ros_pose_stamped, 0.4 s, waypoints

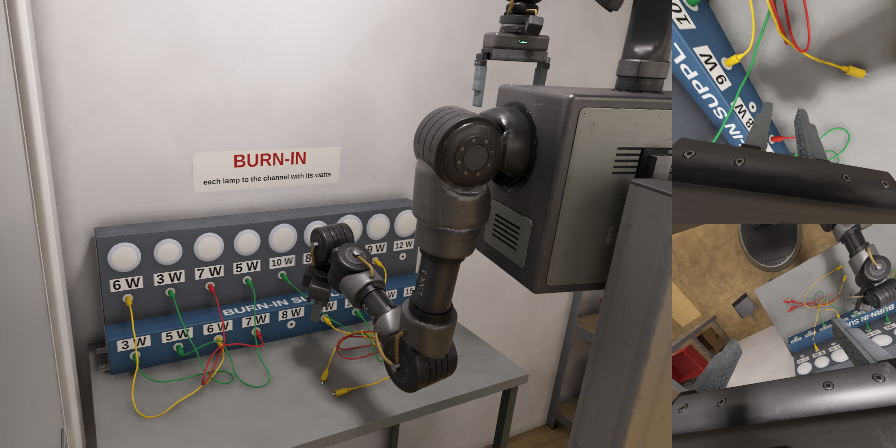R 313 48 634, 0 0 -100, 0 100 0, 110. L 457 369 132, 31 6 -95, -88 40 -26, 28. Base. Camera -603 600 712, 92 -23 -32, -23 -97 5
right_pose: {position: {x: 0.3128, y: 0.0481, z: 0.6344}, orientation: {x: 0.000, y: 1.000, z: 0.000, w: 0.000}}
right_gripper: {position: 0.1100}
left_pose: {position: {x: 0.4572, y: 0.3689, z: 0.1318}, orientation: {x: -0.546, y: 0.822, z: -0.063, w: 0.147}}
left_gripper: {position: 0.0276}
base: {forward: 0.0000, left: 0.0000, turn_left: 0.000}

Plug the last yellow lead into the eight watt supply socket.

right_pose: {position: {x: 0.3128, y: 0.0481, z: 0.6343}, orientation: {x: 0.000, y: 1.000, z: 0.000, w: 0.000}}
left_pose: {position: {x: 0.4409, y: 0.3600, z: 0.0988}, orientation: {x: -0.780, y: 0.620, z: -0.061, w: 0.067}}
base: {forward: 0.0001, left: 0.0000, turn_left: 0.000}
